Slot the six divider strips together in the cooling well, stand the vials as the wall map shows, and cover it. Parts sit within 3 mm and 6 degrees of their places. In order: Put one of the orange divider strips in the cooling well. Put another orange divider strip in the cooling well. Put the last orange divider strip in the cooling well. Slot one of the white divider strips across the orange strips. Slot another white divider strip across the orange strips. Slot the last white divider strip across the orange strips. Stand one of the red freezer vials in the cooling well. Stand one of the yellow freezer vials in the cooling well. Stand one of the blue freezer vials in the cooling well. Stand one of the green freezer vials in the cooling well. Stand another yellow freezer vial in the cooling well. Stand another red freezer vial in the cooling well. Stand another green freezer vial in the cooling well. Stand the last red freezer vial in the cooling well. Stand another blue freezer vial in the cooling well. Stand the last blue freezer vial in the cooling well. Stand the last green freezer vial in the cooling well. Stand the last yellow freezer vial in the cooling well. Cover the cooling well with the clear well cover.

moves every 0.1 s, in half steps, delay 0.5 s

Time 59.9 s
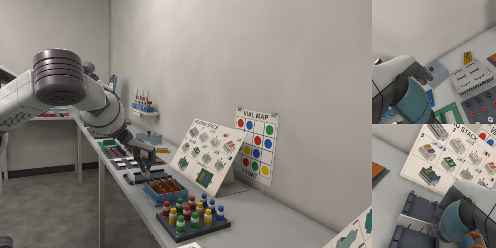C509 R461597523512599507595487529000t521549653i525568655m509554592e421497407 L377539647500600500416500445119t522514652i530370654m506370654e261547656

R527490466500460500500
R527490466500460500500m500500496
R529488466500460500500
R529490464499460498500m500501497
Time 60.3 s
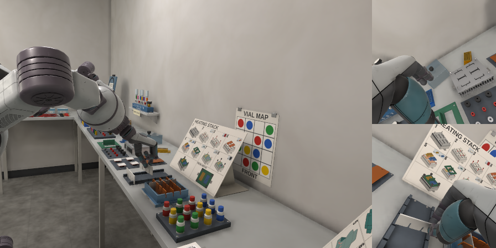C509 R464591519511599508587486548000t521550653i525567654m509554586e415500393 L377539647500600500416500445119t522514652i530370654m506370654e261547656

R527492466501460497500e492544461
R527492466501460497500e501574456
R529494464499460498500e505580463
R529492464499460498500e507568477
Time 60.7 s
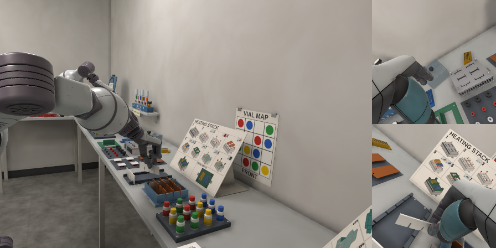C509 R470589512509599510570486570000t521550653i525567654m509554581e411504383 L377539647500600500416500445119t522514652i530370654m506370654e261547656

R527494466500460500500
R528492468500458500500
R527494466499458498500
R527494466499458498500
